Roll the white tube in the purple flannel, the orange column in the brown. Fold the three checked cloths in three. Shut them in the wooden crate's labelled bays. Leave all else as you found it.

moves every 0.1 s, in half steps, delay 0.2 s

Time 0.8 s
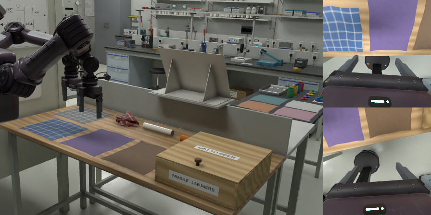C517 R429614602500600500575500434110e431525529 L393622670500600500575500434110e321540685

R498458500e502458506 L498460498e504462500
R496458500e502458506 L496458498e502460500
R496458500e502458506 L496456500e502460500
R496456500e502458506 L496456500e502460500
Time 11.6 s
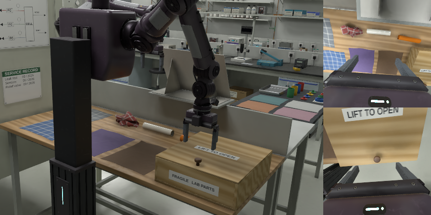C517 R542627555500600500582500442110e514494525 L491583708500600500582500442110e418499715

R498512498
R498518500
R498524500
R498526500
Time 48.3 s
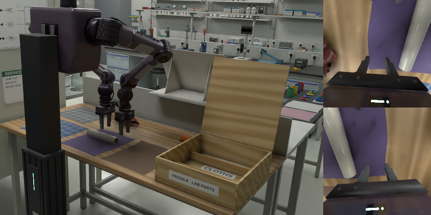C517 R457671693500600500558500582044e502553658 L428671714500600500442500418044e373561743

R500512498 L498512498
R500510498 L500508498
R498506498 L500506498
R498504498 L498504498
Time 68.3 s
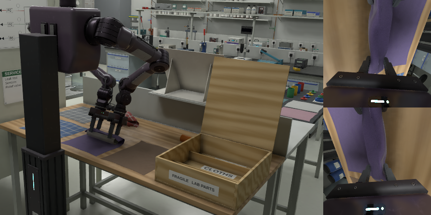C517 R443671674479593471554536576039e500562654 L415671694479593471445464424038e376564740

R500502498527500482500 L498502498526500480500
R500502498527500482500 L498502498526500480500e492498503
R498502496525500482500 L498502498525498482500
R500502498526500480500 L498502500525500482500
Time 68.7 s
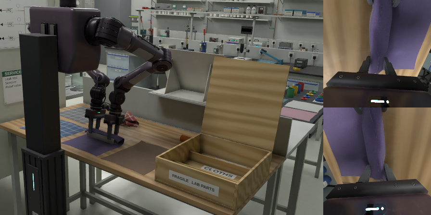C517 R443671674492599490558513581038e503561651 L415671694493599490442487419038e371564741

R500502498526500480500 L498502500527500482500
R498504498525500482500 L498502498527500482500
R500504498527498482500 L498504498528500480500
R500504498527500482500e483514509 L500504498526500480500
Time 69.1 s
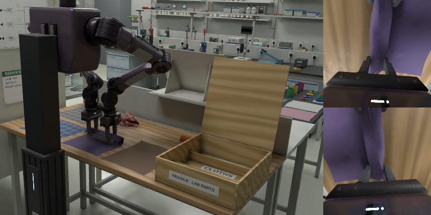C517 R443671673506599509558489581038e502563650 L414671693506599509442511419038e371565741

R498504498525500482500 L498502500525500482500
R498502498525500482500 L498502500525500482500e523512486
R500502498525500482500 L498502498527500482500
R500502496526500480500 L498502498527500482500
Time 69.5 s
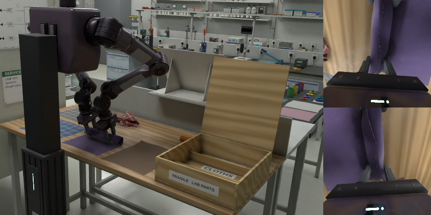C517 R442671673519594528555466577038e499566652 L414671693520594528445534423038e371568739

R498502496526500480500 L498502498525500482500
R498502496525500482500 L498502498525500482500
R500504498525498482500 L498502498525500482500
R500502498525498482500 L500502500525500482500
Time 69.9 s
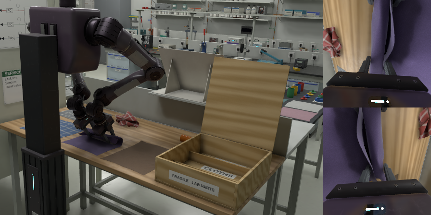C517 R442671672532583545549445568038e493573652 L413671692532584545451555432038e377572735

R500502498523500484500 L500502500523500484500
R498502498519500485500 L498502498521500486500
R500502498513500489500 L498500498515500489497
R500502498508500495500 L500500500508500495500
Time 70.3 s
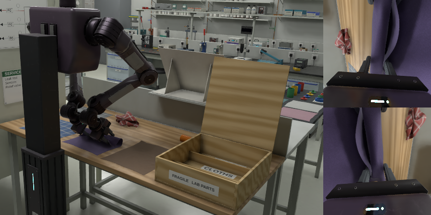C517 R442671672542569559540428556038e485578654 L413671692542569559460572444038e383577728

R500500500
L500500500500500500497
hold
hold
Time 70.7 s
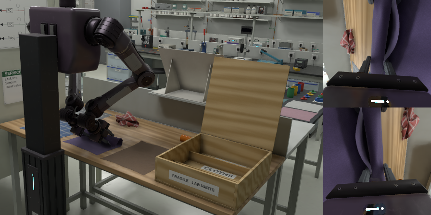C517 R442671672544564563538423552038e482581654 L413671692544564562462577448037e384580725

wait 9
R500498500 L500500500500500500497
L500498500
R500498500500500498497
R498498498500500498510 L498498500500498498506
R498498498500500500505
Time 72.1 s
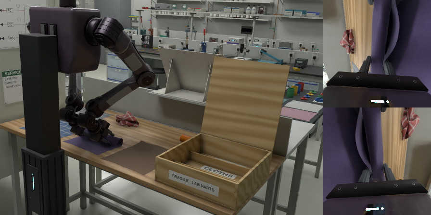C517 R442671672544564562538424552038e482581654 L413671692544565562462576448037e384580725

L500498498500500500500
R500498498
hold
L498500500
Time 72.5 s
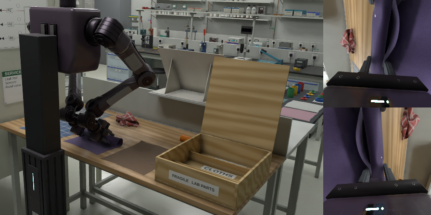C517 R442671672544564562538424552038e483581654 L413670692544564562463577447042e384580725

hold
hold
hold
hold
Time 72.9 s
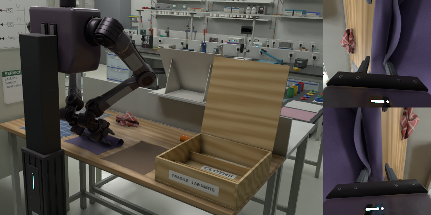C517 R442670672544564562538423552043e483581654 L413670692544564562463576447043e384580725

R498498498500500500508 L498498498500500500508
hold
R496494496498500500517 L496494496500500502517
R494488494496500502500 L495490492496500504500
R495488492489500507519 L495490492489500507521
R496492494481500515500 L496492496481500513500
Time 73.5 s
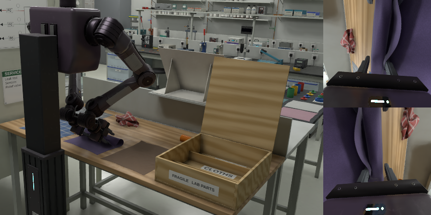C517 R442670671544565562538424553046e483581653 L413670692544565562462576447043e383580725

R500494498475500518503 L498494498477500516504
R500494500475500518500 L500494498475500518500
R498494500475500518500 L500494498473500518500
R498494500475500518500e536478479 L500494498473500518500
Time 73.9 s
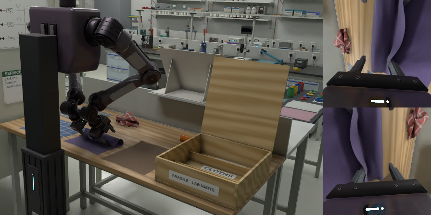C517 R441668670537576552545436562068e490577651 L412668691537576553456565438068e379576731

R500496500475498518500 L500496500475500518500
R502498502475500518500 L502498502475500518500e453496513
R502498504473500518503 L504498504473500518503
R504498504473500518500 L504498504473500518500
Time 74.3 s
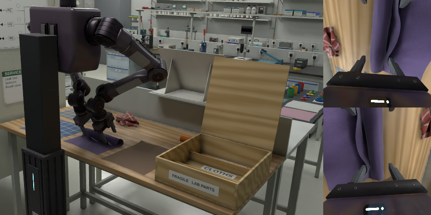C517 R441667671525590536552456573068e498572646 L413667691525590536448544427068e367573737

R504498502475500518500 L502498504475500518500
R504498502475500518500 L502496502474500520500
R502498502473500518500 L502496504474500520500
R502498504473500518500e509484509 L502498504475500518500
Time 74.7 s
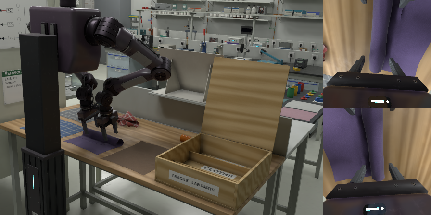C517 R442667672512598517557479580071e503570642 L414667692512598517443521420071e361572738

R504498504475500518500 L502500504475500518500
R502500502475500518500 L502500502475500518497
R502500502474500520497 L504500502475500518500
R502500502472500520500 L504502502473500518500
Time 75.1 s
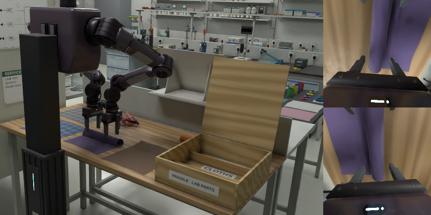C517 R443667673498600497557504582071e504567643 L414667693497600497442496419071e362571739

R502500504473500518500 L502502502473500518500e532490500
R502502504475500518500 L502500502475500518500e544482503
R502500502477500516500 L504498504477500518500
R502498502479502514500e482498531 L502498502479500516500e538494495
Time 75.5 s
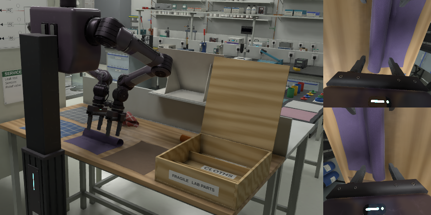C517 R443667674483596476555529578068e503567646 L415667694483596476444471422068e367570739

R500498502483500511500 L500498500483500511500e534490497
R500500500489500507500e486490525 L500498502489500507500
R498498498494500504500
R500498500 Le510494501
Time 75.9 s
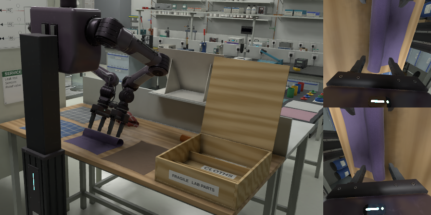C517 R444667675472588462551547572068e499567651 L416667695472588461449453428068e375567739

L498500496500500500500
hold
hold
R498502496500500502497e497496508 L498502498498500502497
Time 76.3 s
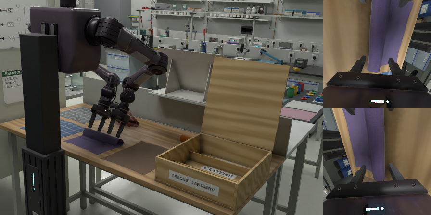C517 R444667675471586459550550571068e498566653 L416667695471587460450450429068e377566739

R496506496496500504500e493494514 L496506498496500504500e516496497
R496510494492500505500 L494510496492500505500e525496494
R495512492490500505500 L494514496489500507500e527502488
R493514489494500506497 L495516492494500506497e519508485
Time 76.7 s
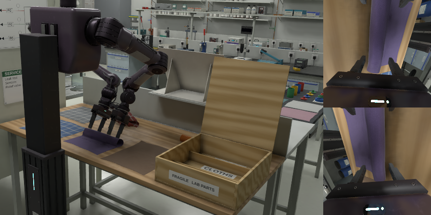C517 R444668675470585458549552570068e498565654 L416668695470586458450448430068e378566738

R493516489 L495514490498500502500e511510489
R493512491500500500497 L493510491500500500497
R494506494 L494506494
R495504492498500500497 L496504496500500500496
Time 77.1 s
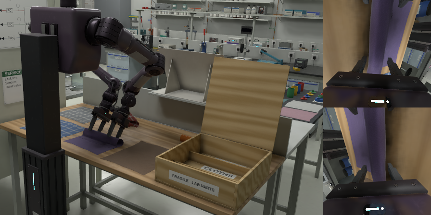C517 R443671673466582454547557567062e495567656 L415671694466582453453443433062e382567736

hold
R496502496500500502497 L496502496500500500497
hold
R498500496500500500497 L498500498500500500497
